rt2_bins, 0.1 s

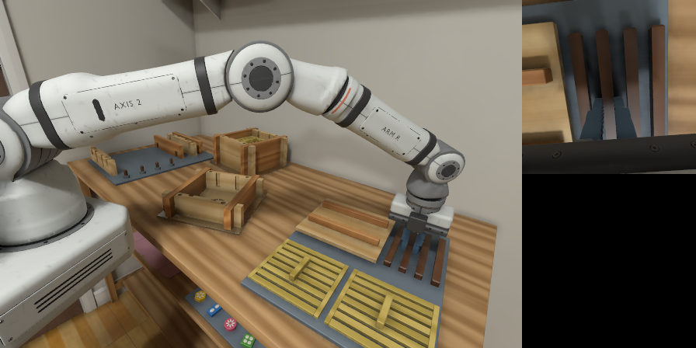R 409 -671 26, 15 -4 -99, -28 -96 0, 13. Base. Camera -182 -507 413, 87 31 -39, 35 -94 2

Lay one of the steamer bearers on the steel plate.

0 128 131 137 128 128 128 255 128 128 128
